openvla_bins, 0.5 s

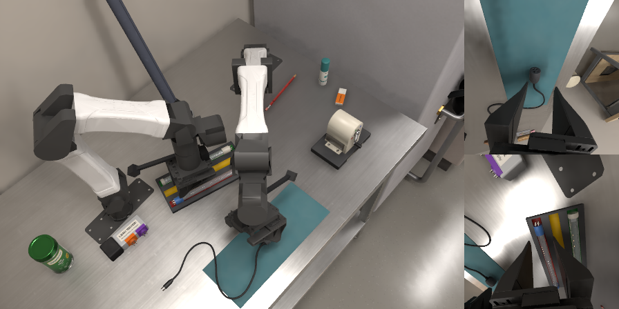R -139 88 1062, 6 61 79, -43 -70 57, 41. L 92 185 982, 8 82 57, 62 41 -67, 49. Camera 985, -8 -54 -84

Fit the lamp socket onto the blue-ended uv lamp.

126 134 131 128 120 125 123 124 131 129 126 122 129 129
